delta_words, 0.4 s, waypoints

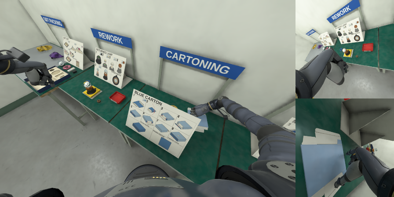R 366 690 412, -18 91 38, -89 1 -45, 72, tips 15 -12 123, 15 105 124, 6 44 75, -10 40 66, -21 39 60. L -415 287 317, 0 100 0, 10 0 -99, 0, tips 21 -44 80, 17 -48 125, 6 -43 75, -10 -40 66, -22 -39 60. Base. Head -6 50. Camera 710, 0 77 64, 100 0 0

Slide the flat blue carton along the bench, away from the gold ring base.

R down 13 near 1 tipaway 0 close 1t500500500i501500500m500500500r500500500l501500500 L right 0t500499500i500500500m500500500r500500501l500500500 B500500500
